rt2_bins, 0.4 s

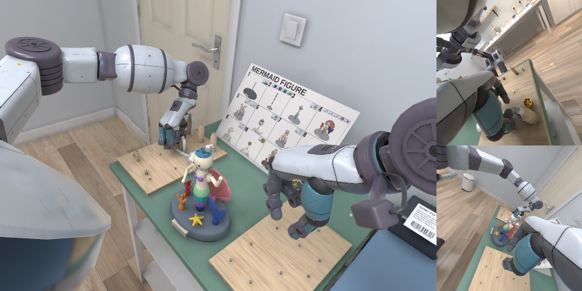R 517 -59 273, 0 0 -100, 19 98 0, 7, tips 21 39 153, 24 78 155, 9 54 93. L 664 458 30, -2 -17 -99, 94 33 -7, 6, tips 24 -40 133, 27 -77 136, 9 -55 93. Camera 239 -167 609, 57 56 -60, 74 -67 8

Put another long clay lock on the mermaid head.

0 128 128 128 128 128 128 242 128 128 128 128 128 128 128 128 128 128 128 121 128 128 128 244 128 128 128 128 128 128 128 128 128
